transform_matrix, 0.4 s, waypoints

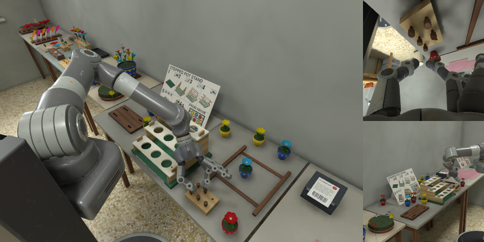R 280 -285 125, -45 -41 -79, 53 -84 13, 15, tips 0 -23 174, 30 123 158, 0 16 175, -30 119 162. Base. Camera -200 -419 856, 72 28 -63, 31 -95 -6
matrix: 0.720 0.527 -0.451 0.280 0.358 -0.839 -0.410 -0.285 -0.594 0.134 -0.793 0.125; gripper: 0.015; thumb: 0.000 -0.023 0.174; index: 0.030 0.123 0.158; middle: 0.000 0.016 0.175; ring: -0.030 0.119 0.162
base: 0.000 0.000 0.000

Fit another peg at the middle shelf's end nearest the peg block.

matrix: 0.526 0.675 -0.518 0.262 0.475 -0.738 -0.480 -0.313 -0.706 0.006 -0.709 0.095; gripper: 0.028; thumb: 0.000 -0.026 0.176; index: 0.030 0.125 0.157; middle: 0.000 0.025 0.178; ring: -0.030 0.125 0.157
